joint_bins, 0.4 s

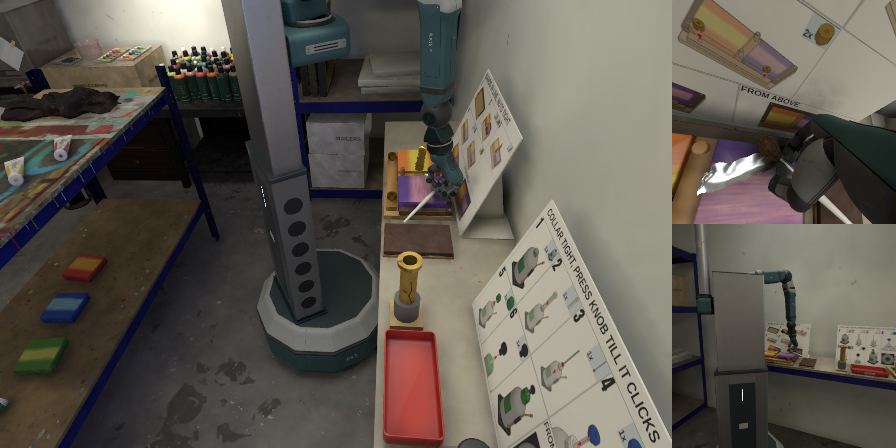R joints 64 70 105 -7 -1, 251 -366 55, -19 38 -91, 41 -81 -42, 1, tips 18 34 106, 19 55 107, 7 45 63. Torso joints 898. Base. Camera -360 -1125 735, 29 72 -64, 91 -42 -6

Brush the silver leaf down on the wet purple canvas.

129 131 126 128 130 0 128 128 128 128 128 128 128 128 128 128 128 128 128
